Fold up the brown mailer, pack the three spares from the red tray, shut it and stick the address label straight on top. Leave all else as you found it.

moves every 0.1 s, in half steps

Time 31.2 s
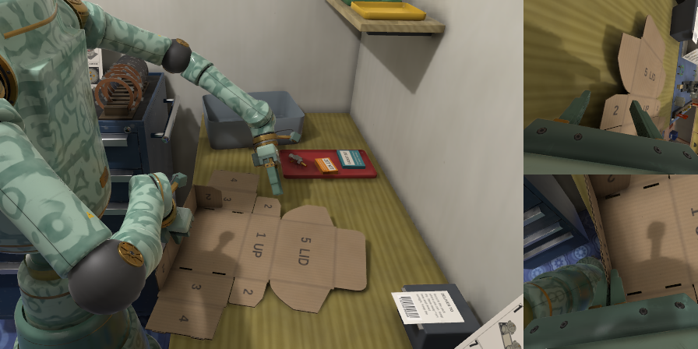C530 R456660450509589544598499482002e454594355 L517658498526578443486444418070e444582553

L492516458502500501500
L493512463
L495506469e511496487
L496492480e508488497
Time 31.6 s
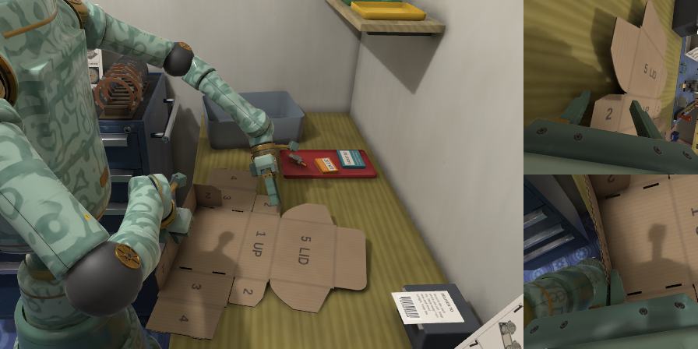C530 R456659450509588546598499482002e454594354 L516661490526578444486445417070e446583550

L497478487500500500485e508480506
L498468495508502502500
L495468496516504503470
R499504502502502501500 L495478491526506506500
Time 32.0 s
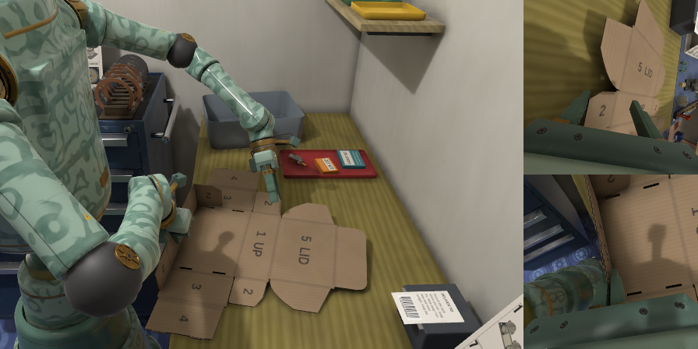C530 R457659450509588546598499482002e454594354 L515656488525581448485450415070e449576551

R498510504496500503500 L493496488533508510460
R498512508492498503500 L490510484539508512476
R500514509492498503500 L492522485540506513484
R500514509492498503500 L492528485542504514500
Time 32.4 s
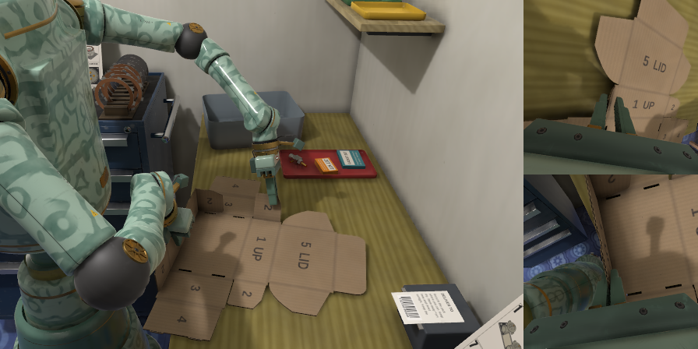C530 R457661450509591541598499481002e456595358 L514656486518592466484469406014e457568542

R499512506492498503500 L493530483542504514495
R499510506495498502500 L492528485539504512500
R497508505496498503500 L493524488532502511492
L496514494519500507500
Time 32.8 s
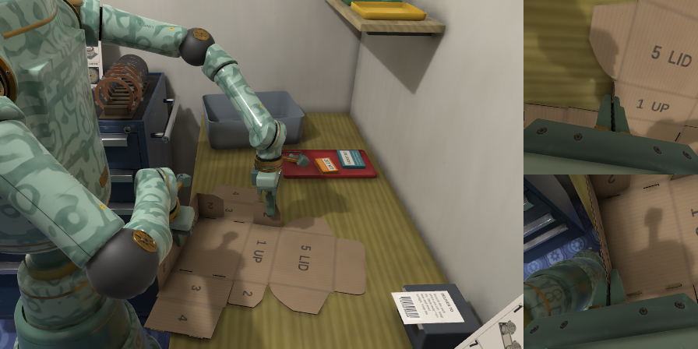C530 R457663451508594534598499481002e457595362 L513661482508600495483496402002e463568525

L498516508
R497508501
hold
hold
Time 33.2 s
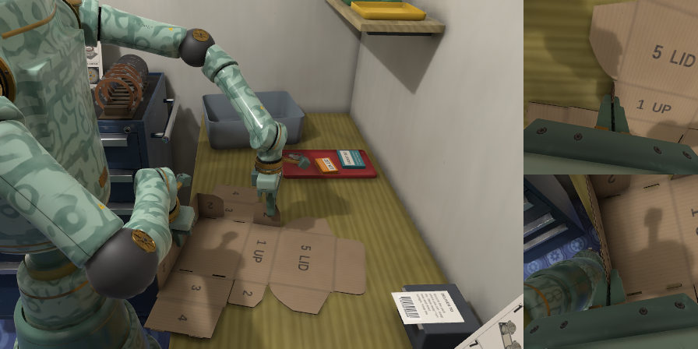C530 R457663451508594534598499481002e457595362 L513661481508600497482498402002e463568524

hold
L491506509503500499506
L482496509504500493500
L471484506502502487500
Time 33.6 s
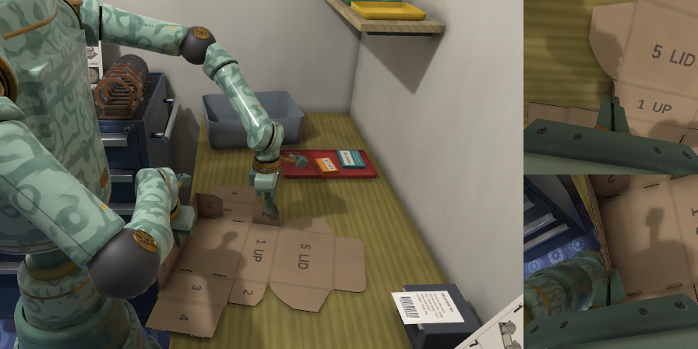C530 R457663451507594534598499482002e458595362 L512661482510599497483499401002e463566526

L459474502498502481500e491470549
L448478501498502481500e486480551
L443488499500498482500e484496546
L442498496503490479500e485516531
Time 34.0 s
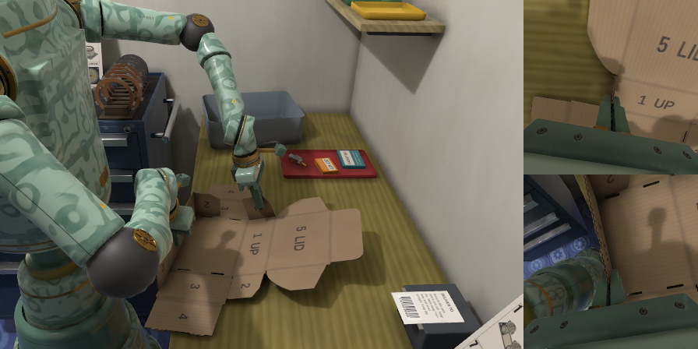C530 R456663452505594535599501483002e458595362 L505657484526596498484502401003e461561536

L440506491506482478500e489528513
L442512487503472479500
L444520483498464481500
L449532482488462483500
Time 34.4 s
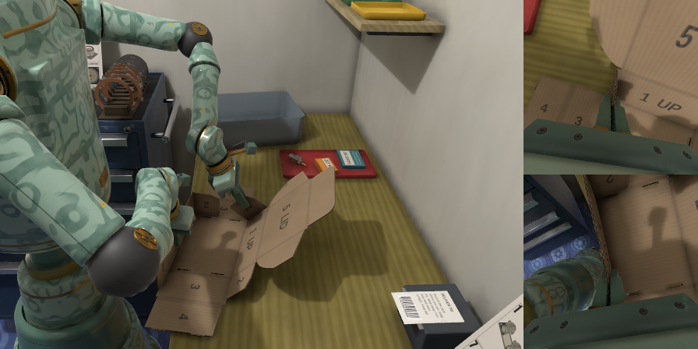C530 R455663451504594534599501484002e458595362 L496657483545589509501510400004e460567535

L453540482481464484506e479570498
L461542483482476491500e474566507
L477536489487488500506e477548511
L488524492489496504506
